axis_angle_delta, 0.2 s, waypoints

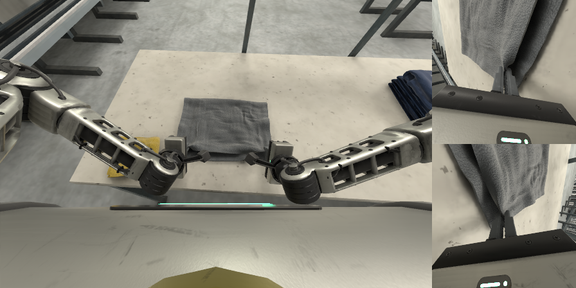R 311 -174 833, 68 -4 -73, 73 -4 68, 5. L 328 105 833, 68 -5 -73, -73 4 -69, 4. Base. Head 0 62. Camera 104 0 1275, 47 0 -88, 0 -100 0

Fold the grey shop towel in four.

right position: -0.3 0.0 -0.2; rotation: -0.15 -0.99 0.02 1.5; gripper: 0.7
left position: -0.3 0.0 -0.2; rotation: 0.04 -1.00 0.00 1.4; gripper: 0.0
base: 0.0 0.0 0.0
